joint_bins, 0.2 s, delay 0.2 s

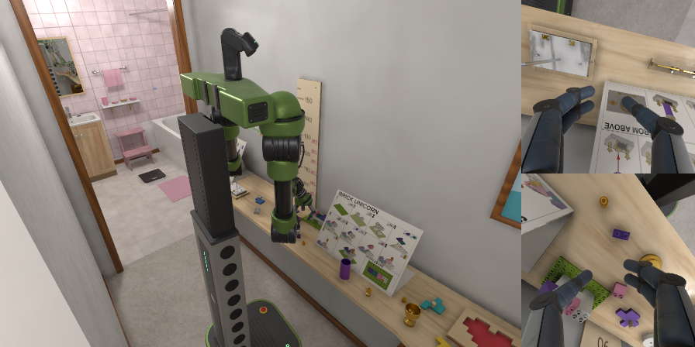R joints -52 -2 102 -40 -95 -101, 369 32 950, -1 0 -100, -84 55 0, 44, tips 0 -31 145, 12 30 147, -12 30 147. L joints 66 18 89 -24 -75 -142, 262 738 1023, -1 0 -100, -25 97 0, 37, tips 0 28 146, 12 -27 147, -12 -27 146. Torso joints 784. Base. Camera -403 -953 1893, 42 77 -47, 86 -50 -5

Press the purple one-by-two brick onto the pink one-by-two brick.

126 126 122 130 129 139 88 128 128 128 128 128 128 128 128 128 128 128 127 128 128 128 76 128 128 128 128 128 128 128 128 128 128 128 128 128
